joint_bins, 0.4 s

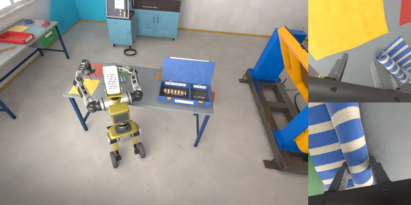R joints 107 11 -114 60 -65 81 140, 556 -78 19, 0 0 -100, -99 12 0, 44. L joints 115 16 -118 46 -49 94 50, 566 153 122, -9 -15 -98, 43 -90 10, 50. Torso joints 231. Base. Camera -1125 105 1386, 63 -27 -73, -37 -93 2

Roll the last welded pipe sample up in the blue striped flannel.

128 128 128 128 128 128 128 92 128 128 128 128 128 128 128 116 128 128 128 128
